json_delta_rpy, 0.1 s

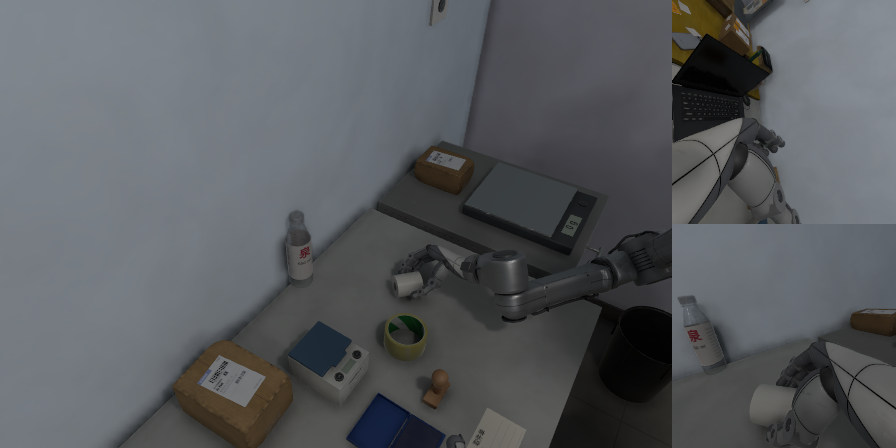R 459 -544 33, 71 -4 -70, 6 -99 12, 47, tips 12 12 134, 25 75 135, 6 76 135, -11 72 132. L 665 25 404, 25 -97 2, -89 -22 40, 104, tips 9 10 133, 25 -112 135, 7 -113 135, -11 -113 131. Camera 752 195 877, -12 -75 -65, -99 16 -1

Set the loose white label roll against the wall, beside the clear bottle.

{"right": {"position": {"x": 3.3, "y": -3.8, "z": 5.8}, "rotation": {"roll": 0.0, "pitch": 0.1, "yaw": -0.5}, "grip": 0.30, "thumb": {"thumb_x": 0.2, "thumb_y": 1.6, "thumb_z": -0.7}, "index": {"index_x": 0.1, "index_y": -1.2, "index_z": -0.5}}}
